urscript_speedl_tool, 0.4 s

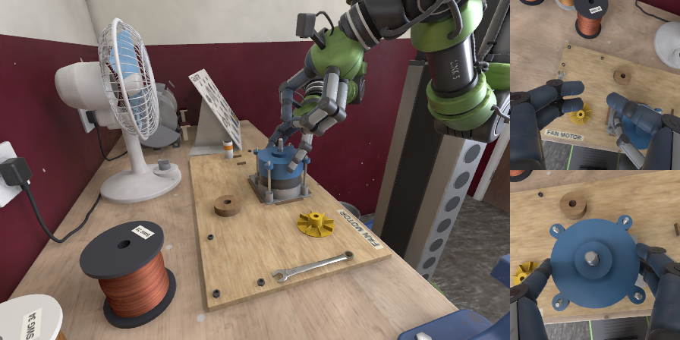R 56 219 521, -56 82 -15, -26 0 97, 101, tips 0 -61 146, 12 57 147, -12 57 147. L 52 103 365, -55 82 -17, -42 -10 90, 26, tips 0 22 129, 12 -21 131, -12 -21 131. Base. Camera 322, -2 44 90, 100 3 0

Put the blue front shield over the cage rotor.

speedl(in_tool([-0.001, 0.000, 0.001, 0.00, -0.02, -0.02]), a=5) # right
rq_move(44) # right
set_thumb([0.000, -0.040, -0.005]) # right
set_index([0.000, 0.036, -0.002]) # right
set_middle([0.000, 0.038, -0.003]) # right
speedl(in_tool([0.000, 0.000, 0.000, 0.00, 0.00, 0.00]), a=5) # left
rq_move(204) # left
set_thumb([0.000, 0.000, 0.000]) # left
set_index([0.000, 0.000, 0.000]) # left
set_middle([0.000, 0.000, 0.000]) # left
set_base([0.000, 0.000, 0.000])
